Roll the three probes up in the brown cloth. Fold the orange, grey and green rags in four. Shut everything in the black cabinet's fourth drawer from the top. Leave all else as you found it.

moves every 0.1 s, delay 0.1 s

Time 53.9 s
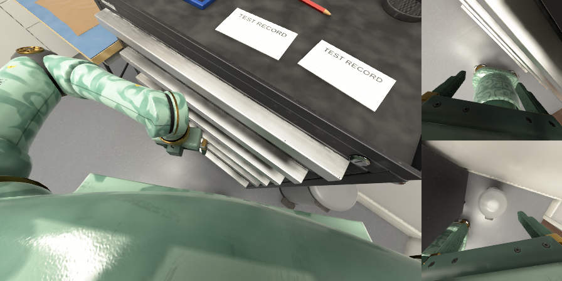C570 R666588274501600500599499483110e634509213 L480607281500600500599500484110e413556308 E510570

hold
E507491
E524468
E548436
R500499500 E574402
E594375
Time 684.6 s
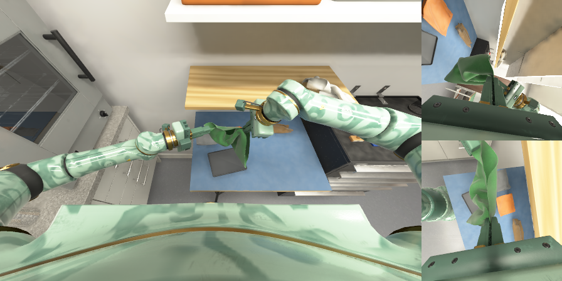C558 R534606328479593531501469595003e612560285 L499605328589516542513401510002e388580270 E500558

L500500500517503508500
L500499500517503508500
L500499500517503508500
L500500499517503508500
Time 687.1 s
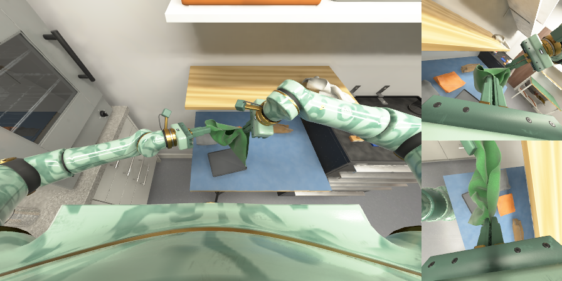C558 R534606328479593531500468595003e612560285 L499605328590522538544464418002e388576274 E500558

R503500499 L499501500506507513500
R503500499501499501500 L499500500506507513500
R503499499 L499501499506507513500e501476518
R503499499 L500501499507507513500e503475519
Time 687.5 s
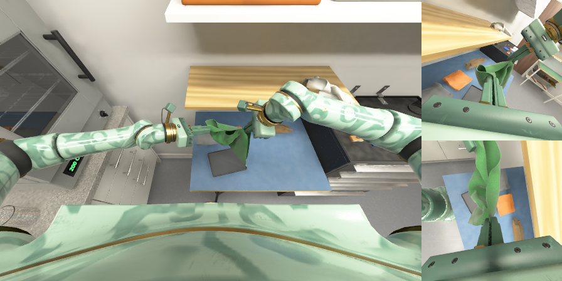C558 R535606328478592532500467595003e614560283 L498606328588535533541479411002e387567281 E500558

R504500499501500501500 L500500499507507513500
R504500499 L500500499506507513500e506471519
R505500499 L499500499506507513500e507469519
R505500499 L499500499506506513500e508469518
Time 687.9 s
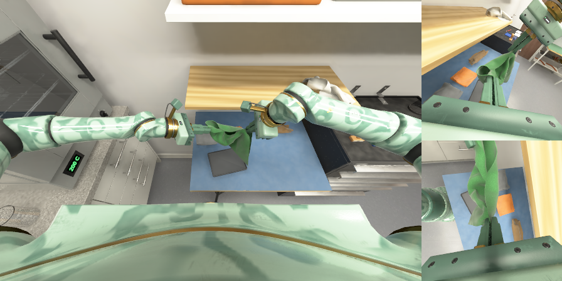C558 R537606327477592533500467594003e616560281 L498606328583548528534495406002e389557288 E500558

R504501499501499501500 L499501499506506513500
R504500499 L498501499505505514500e512471516
R505500499501500501500 L498501499504503514500e515471516
R506500499501500502500 L498500500502499514500e515474514
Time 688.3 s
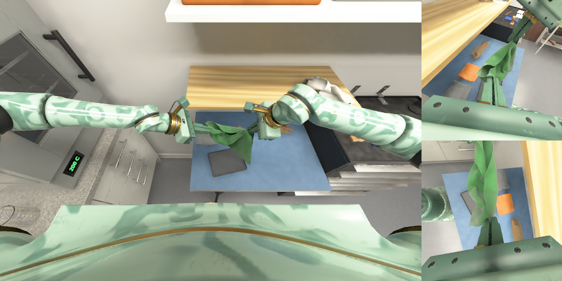C558 R539606327476591533500466594003e618560279 L498606328575560526525509404002e393544295 E500558

R506500499501499503500 L498500499501495514500
R506500499 L497500498500494515500
R507500499501499502500 L497500498500494515500
R507500498502499502500 L497501498500494515500
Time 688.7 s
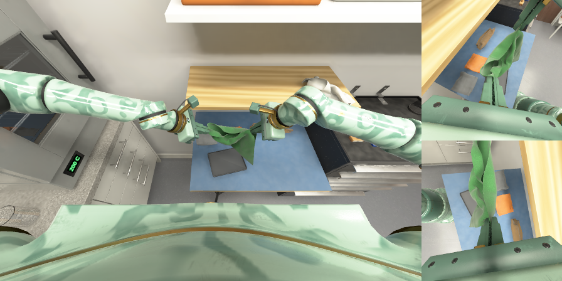C558 R541607327473590534500465593003e620560276 L496607328560574530527517405002e399536300 E500558

R508500498502499503500 L497501497500494514500
R507500499 L498499497500495512500
R504500499 L498499498500497509500
R502500500 L498500499500499505500
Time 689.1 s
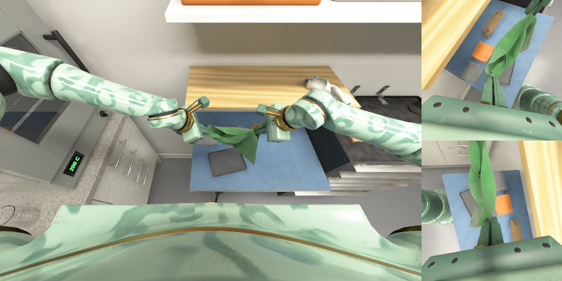C558 R544607326470588536501463593003e623559271 L495607327542584535531522408002e407530305 E500558

hold
hold
hold
hold
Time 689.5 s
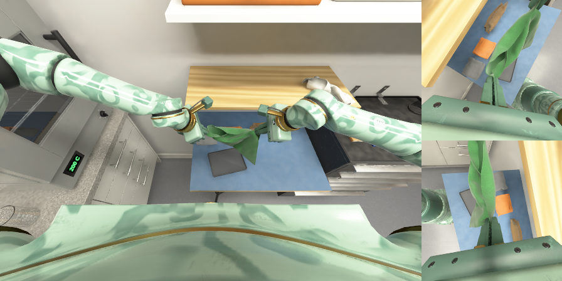C558 R545607326470588536501463593003e624559271 L495607327538586535531524408002e410528305 E500558

hold
R500499500
hold
hold
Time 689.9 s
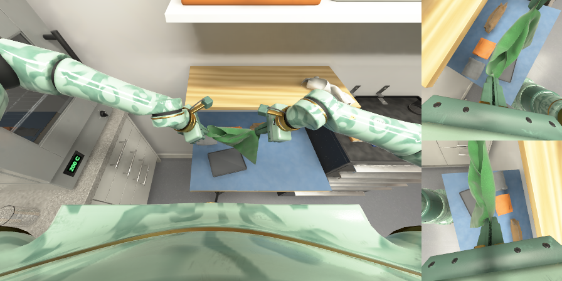C558 R545607327470588536501463593003e624559271 L495607327538586535531524408002e409528305 E500558

hold
B500499500
B500494500
B499487500
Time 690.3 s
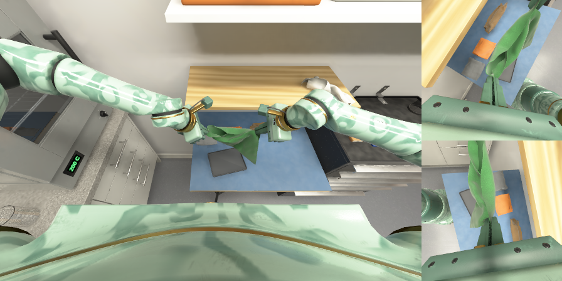C558 R545607327470588536501463593003e624559271 L495607327538586535531524408002e409528305 E500558

R503500499500499501500 B499479501
B499473501
B498467500
B497462500
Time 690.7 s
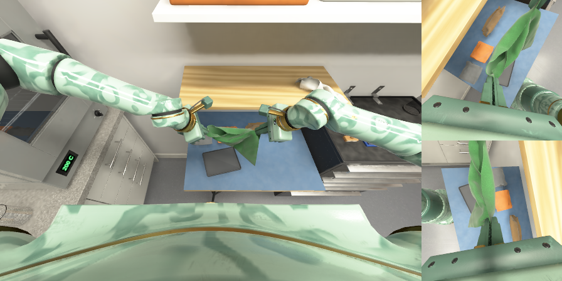C558 R545607327469588535500463593003e623559270 L495607327538586535531524408002e408528306 E500558

B498457501
B498454501
B497451501
B497450501
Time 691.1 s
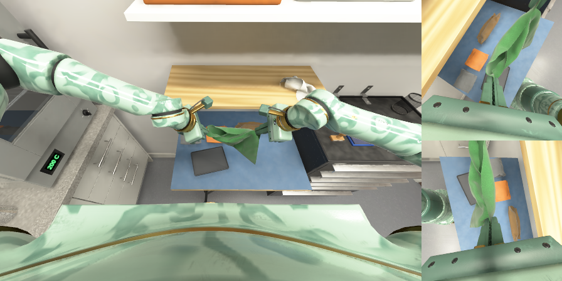C558 R545607326469588535500463593003e622559270 L495607327538586535531524408002e407528306 E500558

B497449501
B497450501
B498453501
B498456501
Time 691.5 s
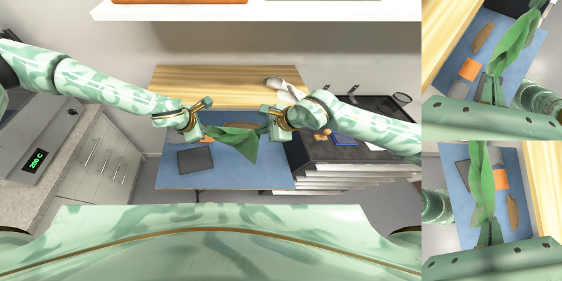C558 R545607327469588535500463593003e621559271 L495607327538586535531524408002e407528306 E500558

B498461501
B498465501
B498471500
R498499500 B499477500
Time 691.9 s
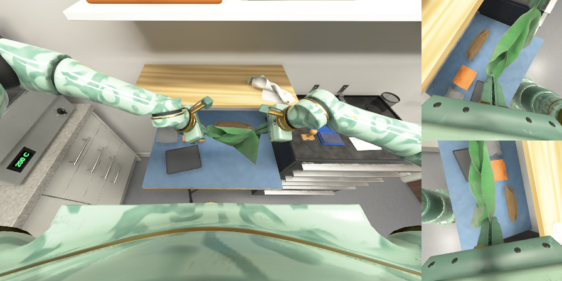C558 R545607326469588535500463593003e622559270 L495607327538586535531524408002e408528306 E500558

B499484500
B499492500
hold
hold
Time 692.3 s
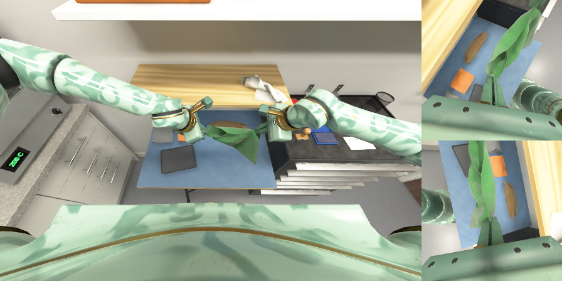C558 R545607327469588535500463593003e623559270 L495607327538586535531524408002e409528305 E500558

hold
hold
hold
hold
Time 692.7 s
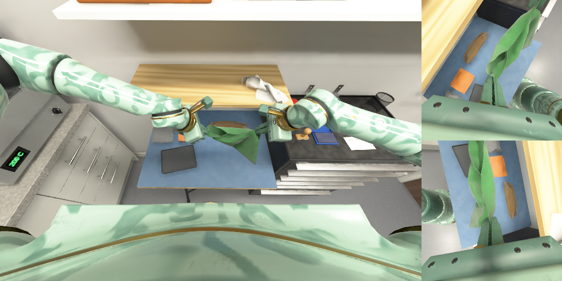C558 R545607327469588535500463593003e624559270 L495607327538586535531524408002e409528305 E500558

R499503499e499509498 L499503499e501502500
R499510500e497523497 L499511500e501508501
R500519500e497533496 L500519500e502515502
R501525500e497537495 L501524500e502520503
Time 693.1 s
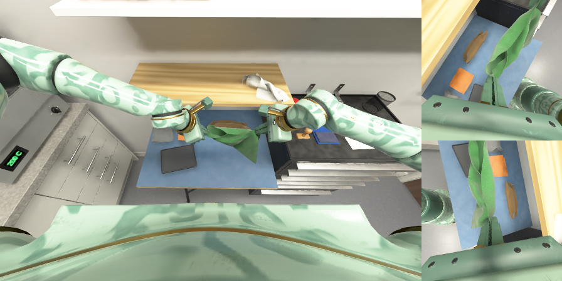C558 R545607326469588535500463593003e624561270 L495607326538586535531524408002e410527306 E500558

R500528500e496537495 L500527500e502523503
R500524500e497532497 L499524500e502521503
R500522499e498529498 L499521500e501520503
R500520499e498529499 L500520499e501519503
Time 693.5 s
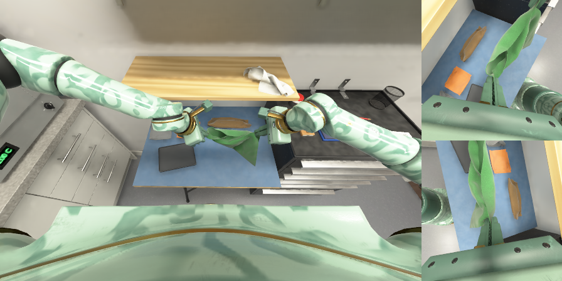C558 R545609325469588535500463593003e622566267 L495609325538586535531524408002e411526305 E500558

R500520500e497529499 L501520499e501519503
R499520500e497529499 L500520500e501519503
R499518499e497528499 L500518500e501516503
R500511499e498525500 L500512499e500511502
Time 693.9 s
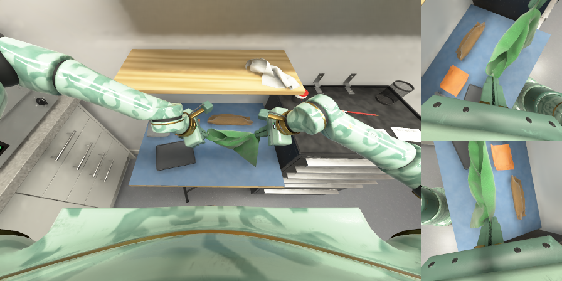C558 R545609324469588535500463593003e621570265 L495609324538586535531524408002e411526305 E500558

Re498516500 L500504499
hold
hold
hold
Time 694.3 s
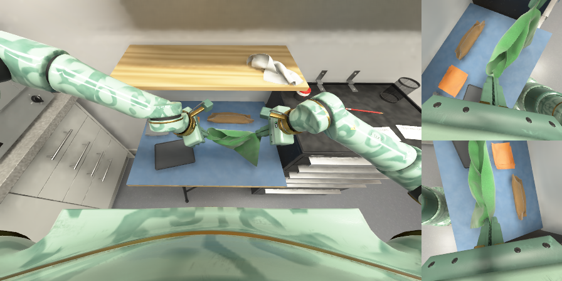C558 R545606323469588535500463593003e620573264 L495606323538586535531524408002e411524305 E500558

hold
hold
hold
hold
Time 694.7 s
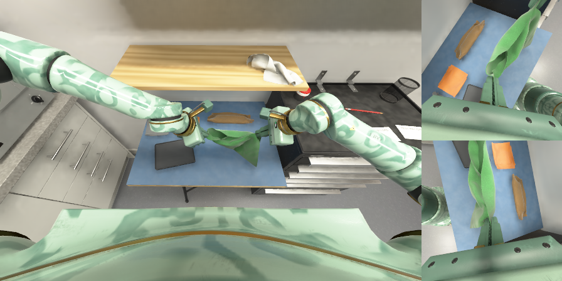C558 R545607323469588535500463593003e620573264 L495607323538586535531524408002e411524305 E500558

hold
hold
hold
hold
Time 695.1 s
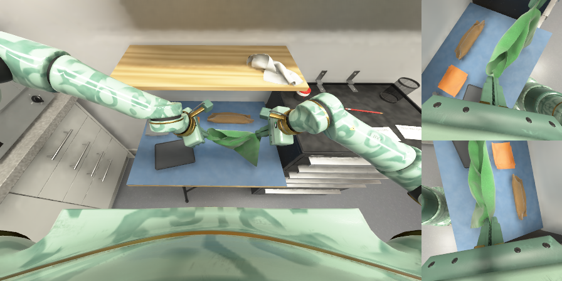C558 R545607323469588535500463593003e620573264 L495607323538586535531524408002e411524305 E500558

hold
hold
R499505503499500499500 L499503503498499501500
R499510506497501498500 L499507507496497502500
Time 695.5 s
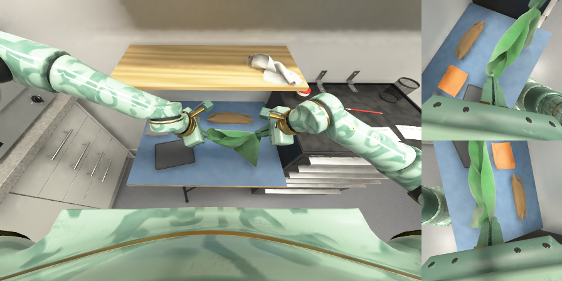C558 R545607323469588535500463593003e620573264 L495607323538586535531523408002e411524305 E500558

R498516509495501498500 L500511510493495503500
R498521510493501497500 L500515511492495504500
R499523508492502496500 L499518508491494504500
R499524504493502496500 L499519504491494504500
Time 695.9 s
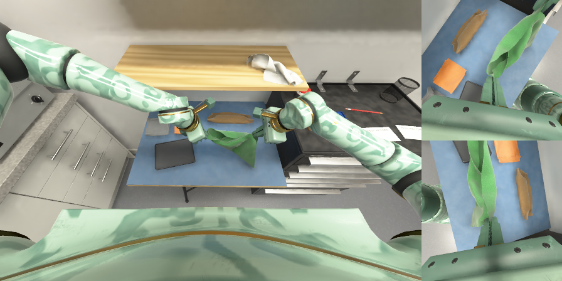C558 R544615327473592528500471596003e616575268 L495612327531591528536516408002e415525306 E500558

R500523500494501498500 L499520500493496502500
R500524496495500499500 L499521496494499501500
R500525493495500500500 L499523493495500500500
R500525491495500500500 L500525492495500500500
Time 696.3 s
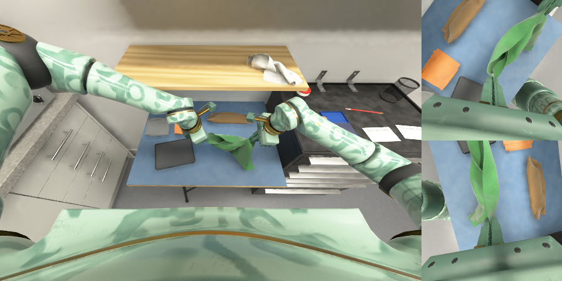C558 R544625327476595520501480598003e612578270 L494621327527594519540507409002e419530308 E500558

R500524490495500500500 L500525490495500500500
R500523489496500500500 L500524489496500500500
R500523488496500500500 L500524488496500500500
R500521488496500500500 L500522488496500500500
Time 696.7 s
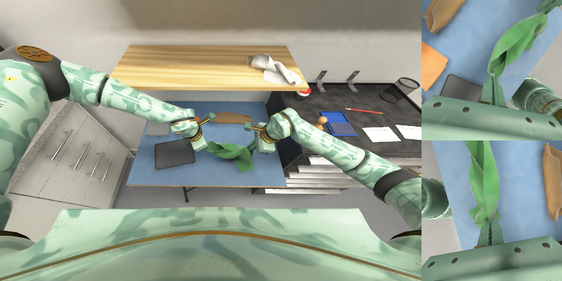C558 R544636323476596513501487599003e611582267 L494632323527595513540501408002e421537308 E500558

R500521486497500500500 L500521486497500500500
R500520484497500500500 L500520484497500500500
R500520483497500500500 L500520482497500500500
R500519482497500500500 L499519482497500499500
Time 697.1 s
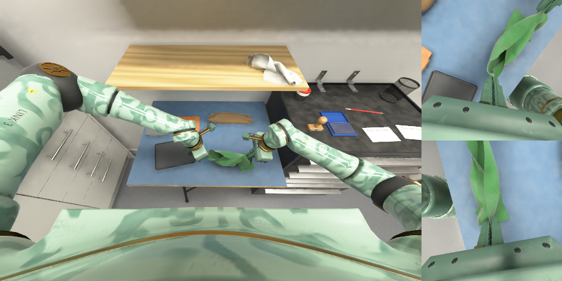C558 R544645317476597508501492600003e610585264 L494642317527596508540496408002e422544308 E500558

R500519481497500500500 L499519481497500499500
R500518481497500500500 L500518481497500500500
R500518480497500500500 L500517481497500500500
R500516480498500500500 L500516480
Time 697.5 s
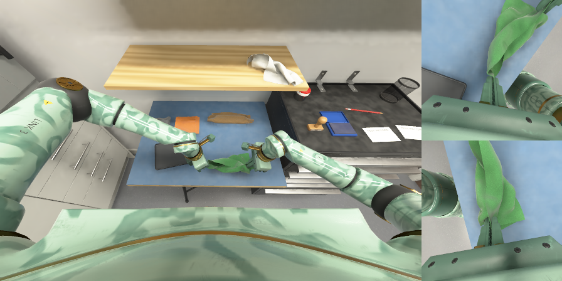C558 R544653309476597504501496600003e610587259 L494650309528596503540492409002e423551307 E500558

R500515480498500500500 L500516480498500500500
R500515480498500500500 L500514480498500500500
R500512483498500500500 L500511483498500500500
R500508488 L500508487
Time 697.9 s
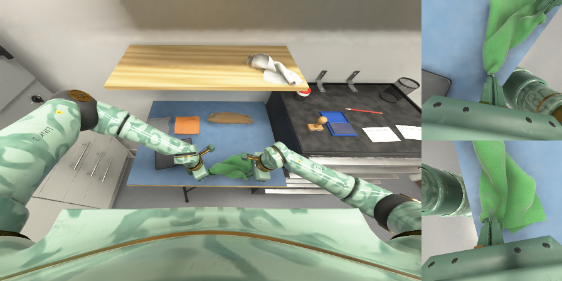C558 R544660300476597501501499600003e610590254 L494656301528596501540489409002e423557305 E500558

R500504493499500500500 L500504493499500500500
hold
hold
hold
